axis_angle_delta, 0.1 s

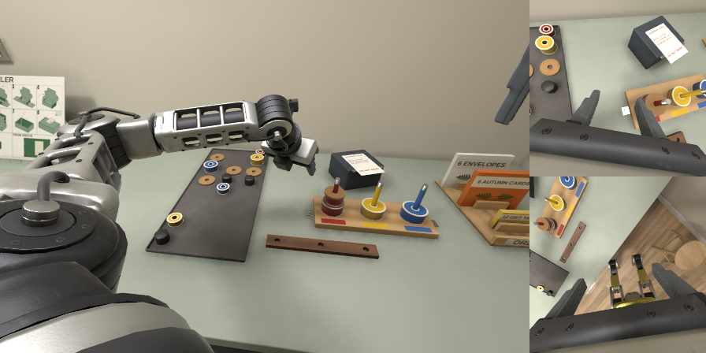R 399 15 381, 0 0 -100, 0 -100 0, 110. L 507 387 134, 59 16 -79, 26 -97 1, 59. Base. Head 48 34. Camera 100 66 449, 56 61 -56, 74 -67 0

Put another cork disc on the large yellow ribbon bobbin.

right position: 0.0 0.0 0.0
left position: -1.8 5.2 -0.8; rotation: -0.21 0.97 0.15 3.5
base: 0.0 0.0 0.0
